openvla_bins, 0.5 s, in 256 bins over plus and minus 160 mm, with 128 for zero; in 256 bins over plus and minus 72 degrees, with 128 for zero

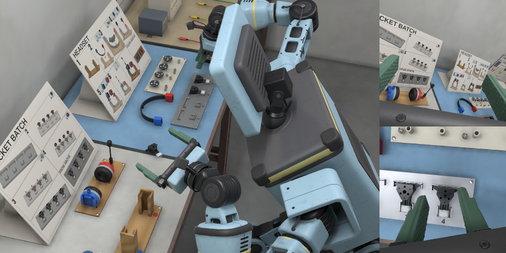R 36 -249 2192, -34 72 60, -5 -65 76, 39. L -79 58 1388, -72 -42 55, 64 -71 29, 110. Base. Camera 1350, 3 -75 -66

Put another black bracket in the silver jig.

128 128 128 128 128 128 90 128 128 128 128 128 128 255 90 102 128
